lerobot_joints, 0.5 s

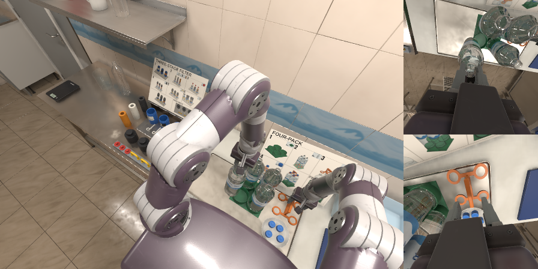R joints 2 77 19 69 0 15 -1, 474 -205 121, 0 0 -100, -2 -100 0, 50. L joints -17 25 28 108 0 19 16, 383 94 358, 0 0 -100, -1 -100 0, 26. Torso joints 991. Base. Camera 7 40 1058, 49 32 -81, 55 -84 0
{"right_j1.pos": 2.3, "right_j2.pos": 77.0, "right_j3.pos": 19.4, "right_j4.pos": 68.7, "right_j5.pos": 0.4, "right_j6.pos": 14.9, "right_j7.pos": -1.3, "right_grip.pos": 53, "left_j1.pos": -16.7, "left_j2.pos": 24.8, "left_j3.pos": 27.9, "left_j4.pos": 108.5, "left_j5.pos": -0.5, "left_j6.pos": 18.9, "left_j7.pos": 16.5, "left_grip.pos": 27, "t1.pos": 991.4, "forward.pos": 0.0, "left.pos": 0.0, "turn_left.pos": 0.0}

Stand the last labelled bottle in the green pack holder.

{"right_j1.pos": 2.3, "right_j2.pos": 77.0, "right_j3.pos": 19.4, "right_j4.pos": 68.7, "right_j5.pos": 0.5, "right_j6.pos": 14.8, "right_j7.pos": -1.4, "right_grip.pos": 53, "left_j1.pos": -24.0, "left_j2.pos": 28.7, "left_j3.pos": 24.4, "left_j4.pos": 104.8, "left_j5.pos": -0.6, "left_j6.pos": 21.4, "left_j7.pos": 23.8, "left_grip.pos": 0, "t1.pos": 991.8, "forward.pos": 0.0, "left.pos": 0.0, "turn_left.pos": 0.0}
